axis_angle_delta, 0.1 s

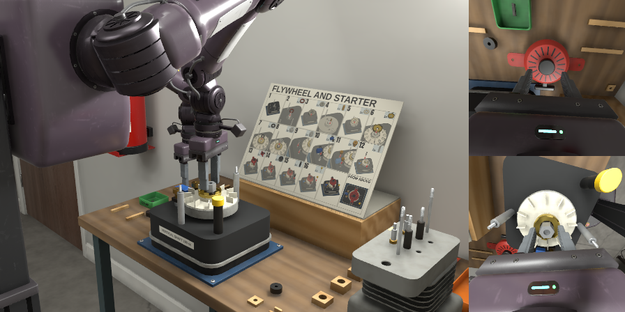R 419 -4 181, 0 -1 -100, -96 -28 0, 42. L 559 219 91, 0 0 -100, 100 -2 0, 56. Base. Camera -332 -818 598, 68 66 -30, 70 -72 0

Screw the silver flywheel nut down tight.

right position: 0.0 0.0 -0.1; rotation: 0.00 0.00 1.00 26.5; gripper: 1.6
left position: 0.0 0.0 0.0
base: 0.0 0.0 0.0
